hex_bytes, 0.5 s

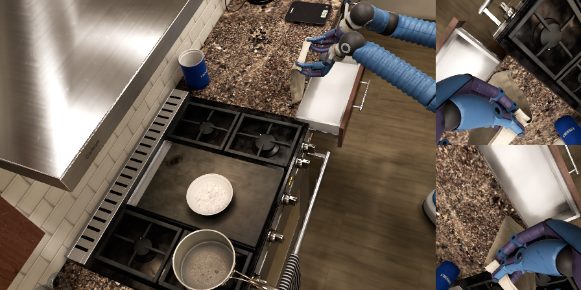R 191 1137 1345, -96 21 20, 20 98 -3, 0, tips 14 35 144, 25 45 143, 6 48 144, -10 43 138. L 130 1137 1210, -87 20 44, -18 -98 7, 0, tips 14 -36 144, 23 -50 142, 6 -50 142, -11 -45 138. Camera 2310, -14 79 60, 99 17 0

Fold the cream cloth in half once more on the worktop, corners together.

81492E8A893A7F87C8FFF8008008008008008008008008008008008008066D289D6C5804825FEA800800800800800800800800800800800800
